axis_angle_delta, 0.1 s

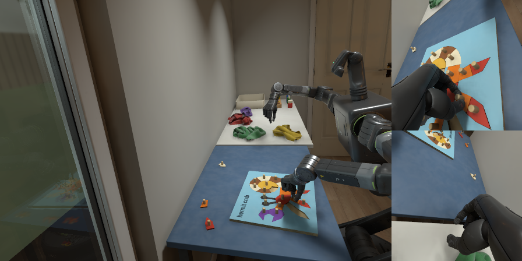R 419 -421 154, 0 0 -100, 46 89 1, 12, tips 15 28 124, 15 66 126, 6 43 74, -10 40 66, -22 40 59. L 342 279 27, 3 -2 -100, -40 91 -3, 0, tips 15 -37 124, 16 -59 125, 6 -45 62, -11 -42 56, -22 -42 51. Base. Camera 441 1207 639, 29 -91 -30, -96 -27 -11

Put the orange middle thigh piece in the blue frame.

right gripper: 1.2; thumb: 0.0 -0.1 0.0; index: 0.0 0.0 -0.1; middle: 0.0 0.0 0.0; ring: 0.0 0.0 0.0; little: 0.0 0.0 0.0
left position: 0.0 0.0 -0.3; thumb: 0.0 0.1 0.0; index: 0.0 -0.1 0.0; middle: 0.0 0.0 0.0; ring: 0.0 0.0 0.0; little: 0.0 0.0 0.0
base: 0.0 0.0 0.0
